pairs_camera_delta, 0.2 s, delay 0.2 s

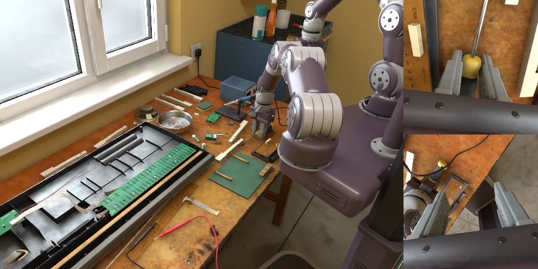R 401 -257 1294, -4 82 57, 99 -2 10, 65. L 240 -4 1380, -4 82 57, -72 -42 56, 26. Base. Camera 1553, 4 -82 -57

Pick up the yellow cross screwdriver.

R: position x=+0 y=+0 z=+0 | L: position x=+1 y=-17 z=-11 rotation rx=-0.1 ry=+0.0 rz=+0.0 grip=-26 | base forward=+0 left=+0 turn_left=+0.0
